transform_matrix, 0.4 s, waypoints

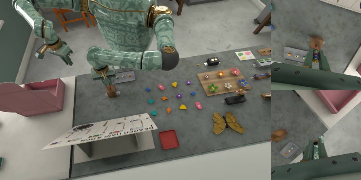R 471 -141 208, -1 0 -100, 5 -100 0, 13. L 469 91 140, 0 0 -100, 58 -82 0, 17. Base. Camera 749 422 756, -42 -24 -87, -42 91 -5
right matrix: 0.999 0.046 -0.006 0.471 0.046 -0.999 0.000 -0.141 -0.006 0.000 -1.000 0.208; gripper: 0.013
left matrix: 0.818 0.576 0.000 0.469 0.576 -0.818 0.001 0.091 0.001 -0.001 -1.000 0.140; gripper: 0.017
base: 0.000 0.000 0.000

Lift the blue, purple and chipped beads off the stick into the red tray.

right matrix: 0.999 0.046 -0.006 0.470 0.046 -0.999 0.000 -0.141 -0.006 0.000 -1.000 0.208; gripper: 0.007
left matrix: 0.818 0.576 0.000 0.469 0.576 -0.818 0.000 0.091 0.000 0.000 -1.000 0.142; gripper: 0.009
